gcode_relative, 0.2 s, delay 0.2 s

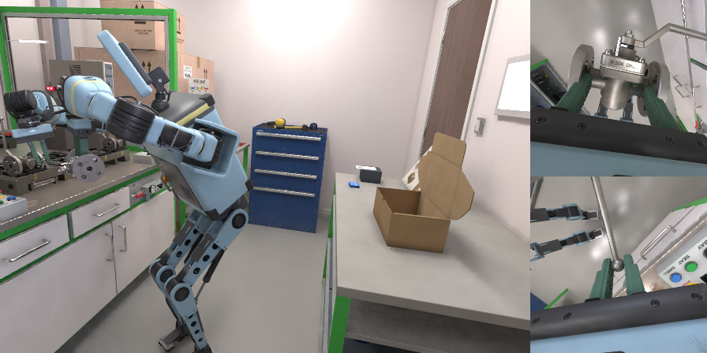R 511 -117 196, -18 17 -97, 98 -1 -18, 17. L 426 74 245, -1 1 -100, 0 -100 -1, 73. Base. Camera 640 1198 485, -64 -72 -26, -75 65 6

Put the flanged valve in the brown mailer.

T1 G91 G1 X0.0 Y0.0 Z0.0 A0.0 B0.0 C0.0 S7.3
T2 G91 G1 X0.0 Y0.0 Z0.0 A0.0 B0.0 C0.0 S109.8
M100 (base) -0.8 6.2 6.8
